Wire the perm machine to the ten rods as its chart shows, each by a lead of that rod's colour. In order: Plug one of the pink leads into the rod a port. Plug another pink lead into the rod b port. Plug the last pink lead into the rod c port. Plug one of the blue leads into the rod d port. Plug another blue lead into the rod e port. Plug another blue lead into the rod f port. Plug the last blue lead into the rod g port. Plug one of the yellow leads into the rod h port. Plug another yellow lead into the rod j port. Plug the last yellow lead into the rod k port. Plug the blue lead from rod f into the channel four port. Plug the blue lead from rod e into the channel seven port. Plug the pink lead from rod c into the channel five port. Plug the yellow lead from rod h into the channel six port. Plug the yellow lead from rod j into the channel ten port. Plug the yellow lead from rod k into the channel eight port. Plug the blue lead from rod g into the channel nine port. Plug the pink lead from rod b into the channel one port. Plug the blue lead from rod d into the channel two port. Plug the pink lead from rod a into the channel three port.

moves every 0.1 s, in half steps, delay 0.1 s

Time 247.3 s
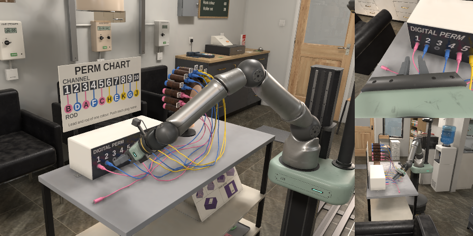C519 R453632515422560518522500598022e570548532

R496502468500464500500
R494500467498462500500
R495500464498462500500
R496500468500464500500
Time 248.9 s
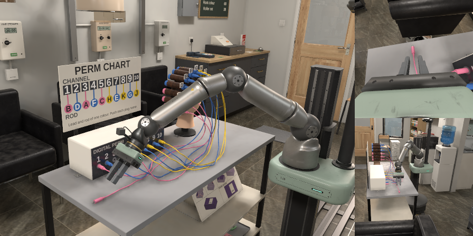C519 R451641496451570449428500569022e557560548

R500500500
hold
R500500500
R495504493
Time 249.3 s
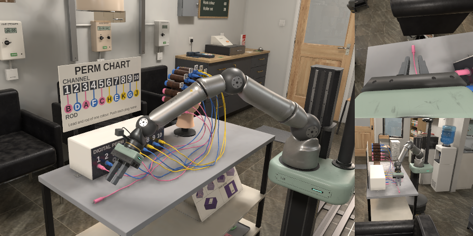C519 R451642496452571449427500569022e557560548

R487510482
R477518472500498500500
R470522467
R470524467
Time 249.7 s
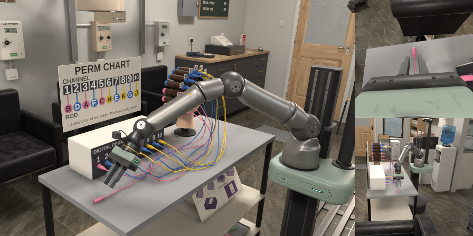C519 R447644492452571448427500568022e554567543

R474524470500500502500
R482524479
R490522490
R495516497498500500500
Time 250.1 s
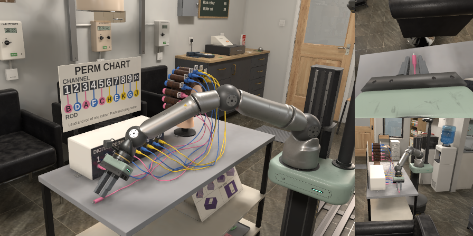C519 R442650486452571448426500568022e552576539

R498514498
R500512500
R500506500
hold
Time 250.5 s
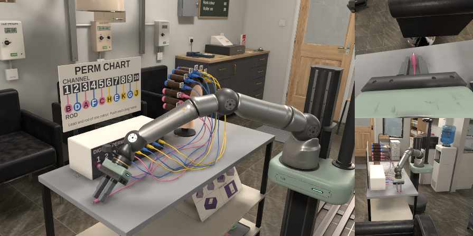C519 R442652486452570448426500568022e551578539

hold
R500500500500500500478
hold
hold
hold
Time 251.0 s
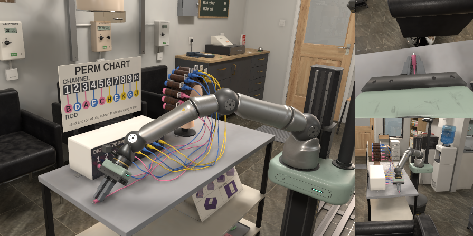C519 R442652486452570448426500568011e551578539

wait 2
R500490500500506500500
R500476500500516500500
R500458500500524500500
R500448502500530500500
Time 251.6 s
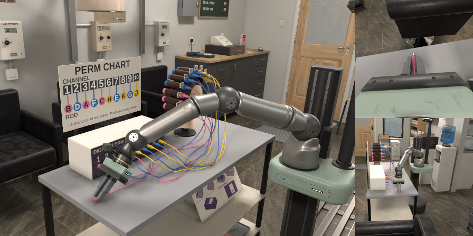C519 R442649486448570452432500573011e554572536

R501446506502536500500
R504450511502538500500
R512460520500538500500
R518474533500538500500
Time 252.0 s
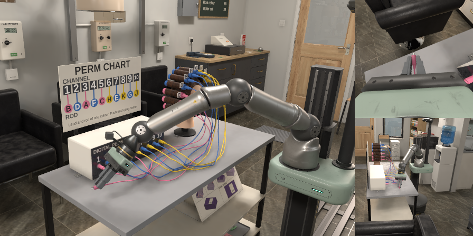C519 R442638488437571467454500589011e563562525

R524488544502536500500
R530496551502536500500
R532500555500538500500
R534502555500538500500
